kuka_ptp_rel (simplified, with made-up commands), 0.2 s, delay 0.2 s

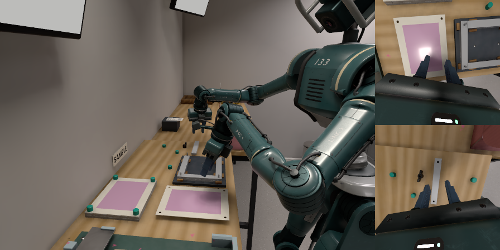R joints 50 45 -50 91 -135 103 102, 510 -349 103, 10 -30 -95, -95 -31 0, 36. L joints 47 33 -59 116 43 -94 -133, 445 98 113, 33 -11 -94, -31 -95 0, 37. Torso joints 481. Base. Camera 416 832 482, 12 -95 -28, -99 -12 0

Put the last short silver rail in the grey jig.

R: PTP_REL {A1 1.74, A2 -0.72, A3 -2.66, A4 -3.75, A5 1.24, A6 -1.15, A7 5.90}
L: PTP_REL {A1 -0.04, A2 0.02, A3 -0.02, A4 0.00, A5 -0.04, A6 0.05, A7 0.00}
